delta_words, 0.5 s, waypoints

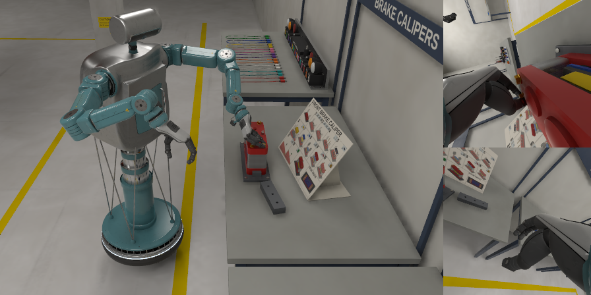R -132 756 1148, 0 100 0, 94 0 -33, 59, tips 15 10 125, 24 84 125, 6 84 125. L 188 912 1497, 81 54 -22, 26 0 97, 2, tips 18 -36 123, 15 -61 126, 6 -45 63. Base. Camera 1074, 1 53 85, 100 -1 0

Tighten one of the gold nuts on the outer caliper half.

R near 1 close 1t500501500i500500500m500500500 L left 1 near 3 cw 2 close 2t500501500i500501500m500500500 B500500500
